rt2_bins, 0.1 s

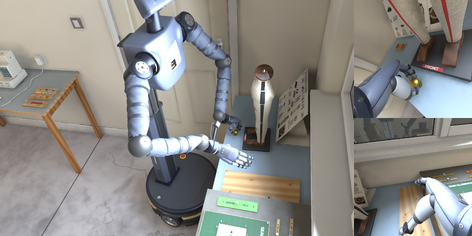R 499 -171 293, 17 62 -76, 97 -26 0, 96, tips 15 -23 117, 21 117 118, 4 117 119, -13 117 115, -28 114 95. L 346 204 25, 0 0 -100, -46 -89 0, 22, tips 15 -29 124, 23 -66 125, 6 -66 125, -10 -40 64, -21 -39 57. Base. Camera 831 -1106 1477, -42 61 -68, 88 44 -15

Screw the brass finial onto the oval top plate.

0 128 128 128 128 128 128 0 128 128 128 128 128 128 128 128 128 128 129 128 128 128 128 128 128 128 128 128 128 237 128 128 128 128 129 128 128 129 128 128 128 127 128 128 127 128 128 128
